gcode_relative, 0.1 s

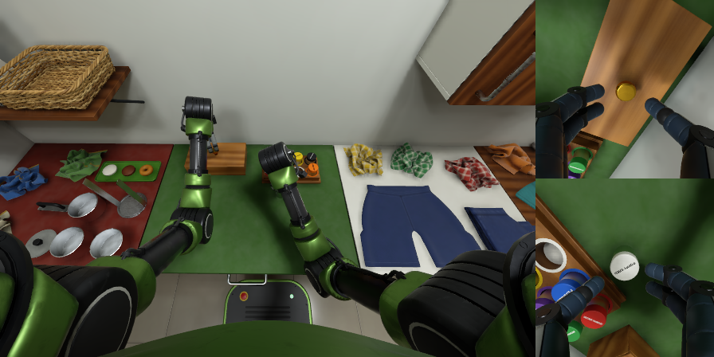R 510 -55 903, 0 0 -100, -87 50 0, 46, tips 0 -32 146, 12 31 146, -12 31 147. L 672 233 938, 0 0 -100, 94 35 0, 45, tips 0 32 145, 12 -31 146, -12 -31 147. Base. Head 0 57. Camera 104 1 1565, 54 0 -84, 0 -100 0

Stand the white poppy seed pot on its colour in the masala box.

T1 G91 G1 X0.0 Y0.2 Z-3.3 A0.0 B0.0 C0.0 S52.7
T1 M100 (thumb) 0.0 -2.0 0.0
T1 M100 (index) 0.0 2.0 0.0
T1 M100 (middle) 0.0 1.3 0.0
T2 G91 G1 X0.0 Y0.0 Z0.0 A0.0 B0.0 C0.0 S45.5
